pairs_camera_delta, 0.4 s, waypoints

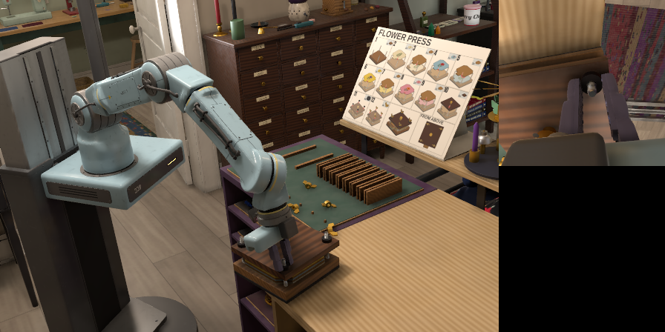R 76 194 1222, 26 93 25, -72 36 -59, 19. Base. Camera 788, -10 -90 -42

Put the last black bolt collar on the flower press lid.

position x=+1 y=+5 z=+1 rotation rx=-0.1 ry=-0.1 rz=-0.1 grip=-19 | base forward=+0 left=+0 turn_left=+0.0
